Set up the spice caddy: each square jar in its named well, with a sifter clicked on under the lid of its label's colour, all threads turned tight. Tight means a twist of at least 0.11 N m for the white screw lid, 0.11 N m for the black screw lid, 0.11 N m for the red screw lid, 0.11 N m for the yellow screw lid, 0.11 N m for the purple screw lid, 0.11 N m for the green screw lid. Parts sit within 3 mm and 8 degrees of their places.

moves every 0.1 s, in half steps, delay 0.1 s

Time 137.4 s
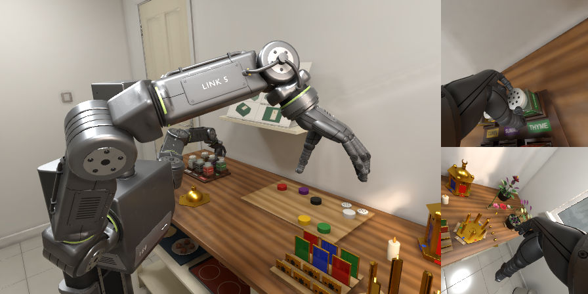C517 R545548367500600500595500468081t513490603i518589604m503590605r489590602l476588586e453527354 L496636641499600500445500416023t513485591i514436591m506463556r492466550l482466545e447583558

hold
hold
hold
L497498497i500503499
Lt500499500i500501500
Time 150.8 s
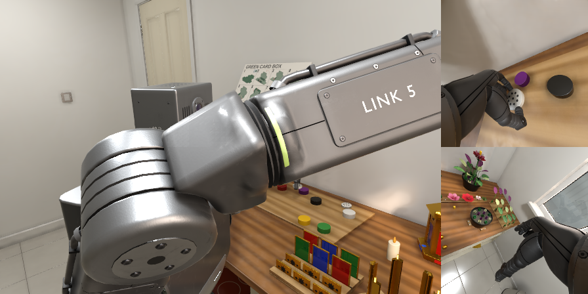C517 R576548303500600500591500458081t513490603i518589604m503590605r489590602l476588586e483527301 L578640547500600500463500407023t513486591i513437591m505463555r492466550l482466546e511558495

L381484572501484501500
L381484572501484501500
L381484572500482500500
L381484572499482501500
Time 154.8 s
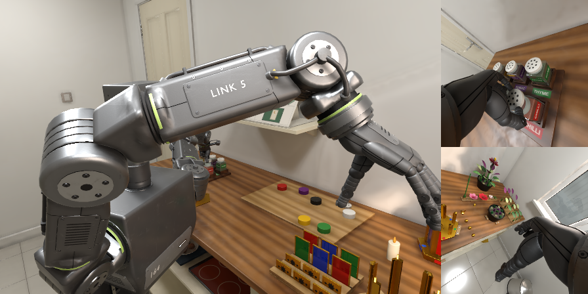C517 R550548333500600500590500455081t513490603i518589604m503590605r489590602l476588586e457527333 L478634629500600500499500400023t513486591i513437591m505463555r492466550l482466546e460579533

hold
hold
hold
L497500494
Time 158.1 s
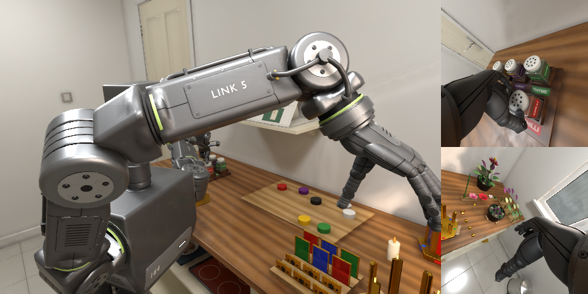C517 R550548332500600500589500455081t513490603i518589604m503590605r489590602l476588586e457527333 L478634627499600500499500400030t513490591i513432591m505464562r492466554l482467549e458578533

L499500499t501488500i501511500
Lt500497499i500502499
L499502499t500496499i500503499m500500499r500500499l500500499
L499502499t500502500i500504500m500500501r500500501l500500501
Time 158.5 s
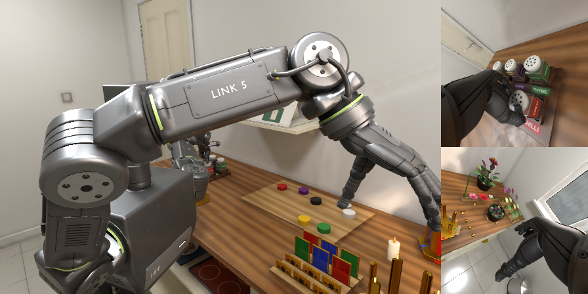C517 R550548332500600500589500455081t513490603i518589604m503590605r489590602l476588586e457527333 L478634628499600500499500400019t513482591i514438591m505463562r492466555l482467550e458578533

L499502499t501500500i500504501
L499506499t501498500i501503500m500500501l500500501
L499512499t500496500i500502500
L499518499t500499500l500500499
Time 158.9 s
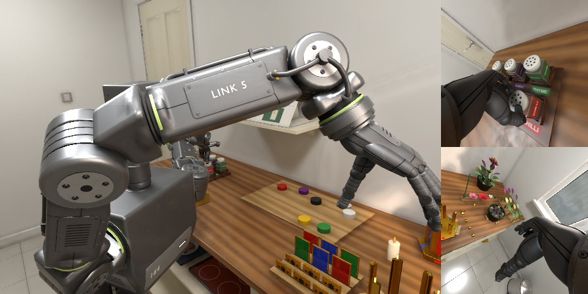C517 R550548332500600500589500455081t513490603i518589604m503590605r489590602l476588586e457527333 L478635628499600500499500400016t514481590i514442591m505464563r492466556l482467551e458579533

L499524499t500496499i500505499m500500498r500500498l501500498
L500530500t500493498i501508498m500500497
L500532500r500500497l501500498
L501532501t501494500m500500497l501500498
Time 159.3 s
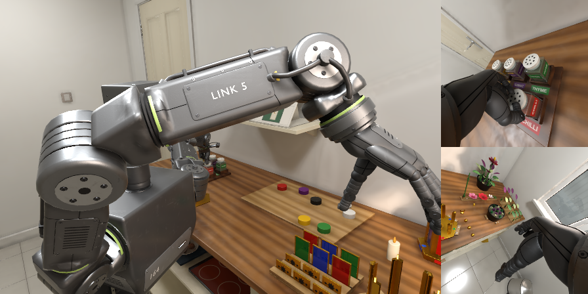C517 R550549331500600500589500455081t513490603i518589604m503590605r489590602l476588586e457527333 L478636627500600501499501400009t514477588i515447588m505464560r492466554l483467549e458580533

Li500503501m500500497r500500498
Lt501498502i500502502r500500498l500500498
Lt501500503i500500503m500500497r500500498l500500498
Lt500502503i499499503r500500498l500500498
Li499498504m500500498r500500498l500499499
L501522504t500504504m500499499
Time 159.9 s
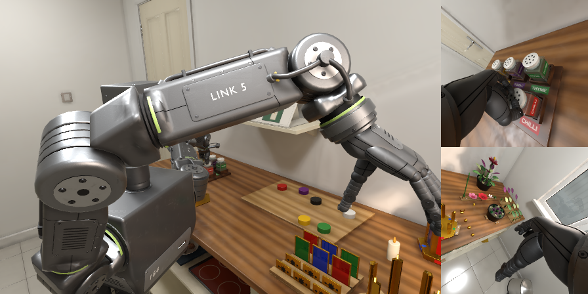C517 R550549331500600500589500455081t513490603i518589604m503590605r489590602l476588586e457527333 L478636627500600501499501400004t514472586i515448587m505463555r492466550l483467545e458580533

L501494501t500507505i499494505m500500501r499500500l500500501
L504464499t499514506i498487505m500500505r500500502l500500503
L524448496499506501500t498516505i497483504m500500505r500499504
L546444490500510500500t499513501i498487501m500500505l500500502
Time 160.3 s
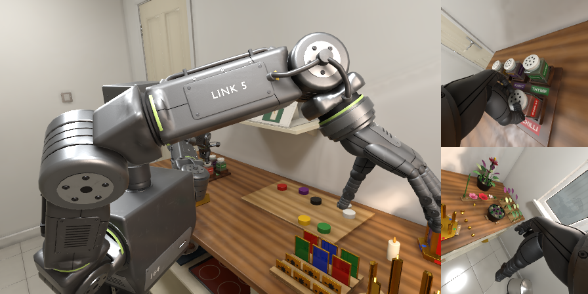C517 R550548332500600500589500455081t513490603i518589604m503590605r489590602l476588586e457527333 L478634627499600500499500400018t513481591i514439592m505463558r492466551l482467547e458579533

L580456480500516500500m500500504r499500503l500500501
L606472469500520500500l500500501e535468500
L624488460500522500500m500500501r500500501l500500501e537470498
L629500450499524499500t500501500r500500501l500500501e535468497
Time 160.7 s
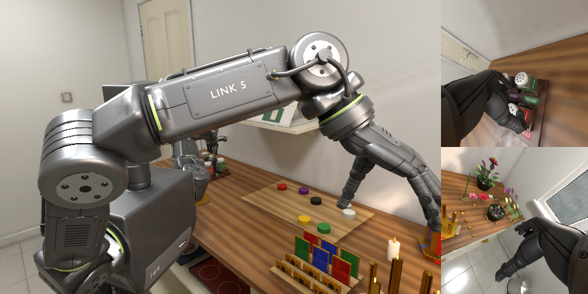C517 R550548332500600500589500455081t513490603i518589604m503590605r489590602l476588586e457527333 L492627624499600500490500401032t513491591i513430592m505463563r491466555l482467548e461573532

L625508437500526497500l500500501e527464494
L620510426500526497500
L613512415500526497500
L609512408499524499500
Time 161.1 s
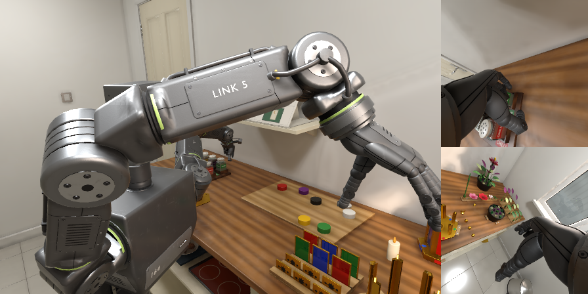C517 R550548332500600500589500455081t513490603i518589604m503590605r489590602l476588586e457527333 L513628614499600501476500403032t513491591i513430592m505463563r491466555l482467550e466567531

L603514402499526499500
L598514397499526499500
L594514392499526499500
L588514389499526499500
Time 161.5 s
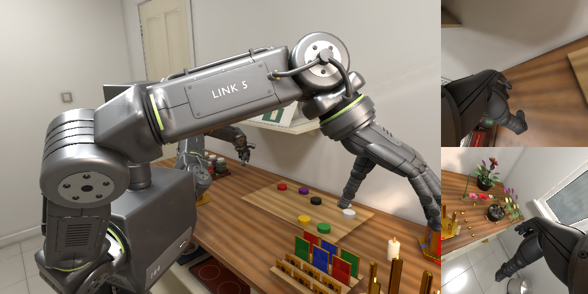C517 R550548332500600500589500455081t513490603i518589604m503590605r489590602l476588586e457527333 L531631599499600500462500408032t513491591i513430592m505463563r491466555l482467550e470560529

L585514386499526499500
L584514385500526500500
L584514385499524499500
L584514385499524499500
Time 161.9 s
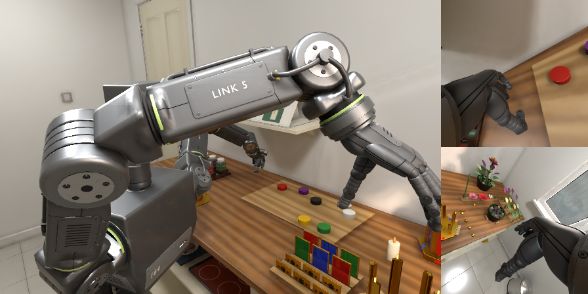C517 R550548332500600500589500455081t513490603i518589604m503590605r489590602l476588586e457527333 L546633580499600501449500414032t513491591i513430592m505463563r491466555l482467550e475555527

L584514385499526499500
L585514386499526499500
L587514388499526499500
L589514391499526499500
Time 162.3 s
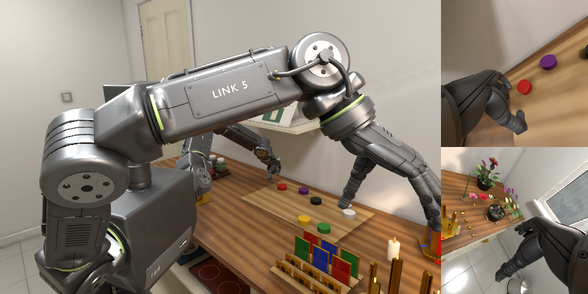C517 R550548332500600500589500455081t513490603i518589604m503590605r489590602l476588586e457527333 L561636562499600501437500422032t513491591i513430592m505463563r491466555l482467550e482554526

L592514394500526500500
L596514398499526499500
L602514404499524499500
L609514411499524499500
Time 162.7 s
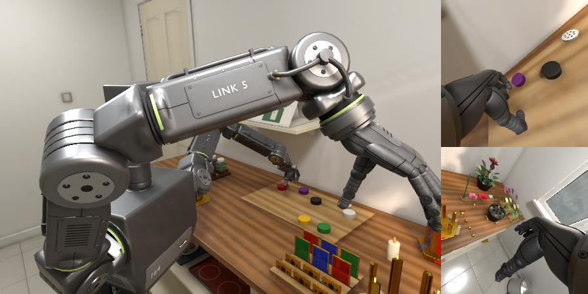C517 R550548332500600500589500455081t513490603i518589604m503590605r489590602l476588586e457527333 L577639544499600501426500433032t513491591i513430592m505463563r491466555l482467550e491559527

L614512420500524497500
L621512427500526497500
L626512438500526497500
L630514451500526497500
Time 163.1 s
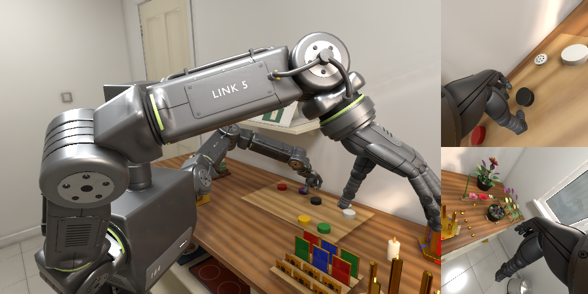C517 R550548332500600500589500455081t513490603i518589604m503590605r489590602l476588586e457527333 L597641531499600501417500444032t513491591i513430592m505463563r491466555l482467550e504572527

L630516468500524497500
L624524479499522499500
L606538487500518500500
L587550487500516500500
